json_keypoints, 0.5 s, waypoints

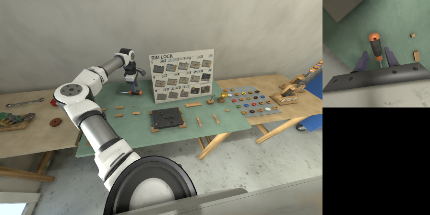R 861 66 61, 0 -1 -100, -96 26 0, 47. Base. Head -10 50. Camera 246 -13 549, 63 -11 -77, -17 -99 0
{"arm": {"points": [860.5, 66.6, 181.1, 893.4, 57.0, 61.3, 828.3, 74.9, 61.0]}, "base": [0.0, 0.0, 0.000], "head": [-0.173, 0.871]}

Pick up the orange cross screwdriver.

{"arm": {"points": [859.6, 65.6, 167.1, 892.5, 55.6, 47.3, 827.7, 74.3, 46.9]}, "head": [-0.174, 0.871]}
